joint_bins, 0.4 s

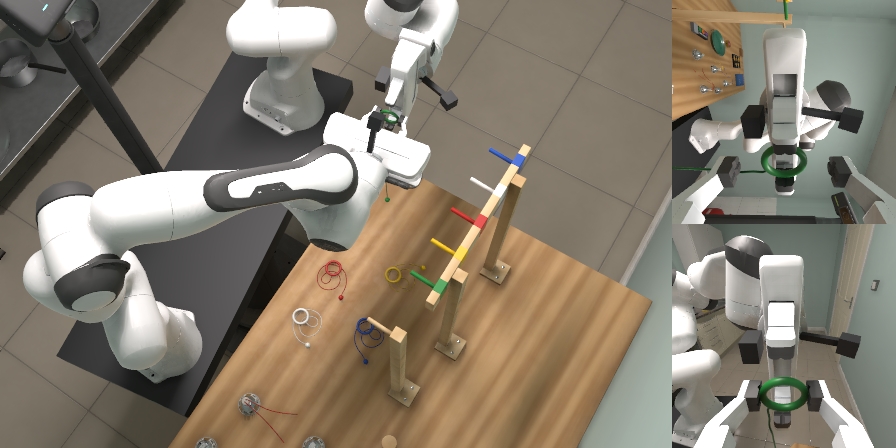R joints 47 -10 -2 125 114 50 -122, 423 138 1257, 0 100 0, 100 0 -4, 38. L joints 67 -56 -47 150 63 46 -195, 421 150 1256, 0 -100 0, 3 0 100, 78. Camera 710 -537 2485, -22 33 -92, 91 40 -7

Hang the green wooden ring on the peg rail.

127 122 129 133 131 122 125 0 116 122 124 129 115 140 135 255
